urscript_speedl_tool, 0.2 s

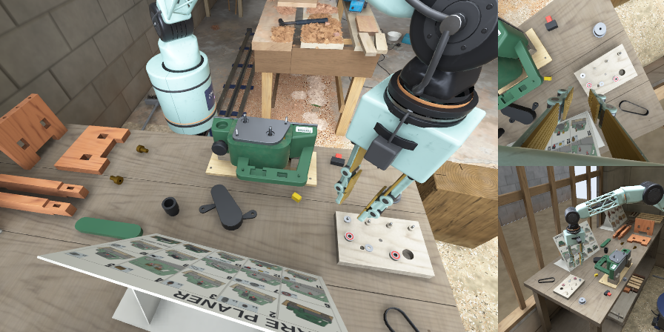R 200 421 248, -2 100 2, 66 3 -75, 40. Camera 582, -3 77 64, 100 4 0

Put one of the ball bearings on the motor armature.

speedl(in_tool([-0.008, 0.087, 0.179, -0.03, -0.01, -0.45]), a=5)
rq_move(197)
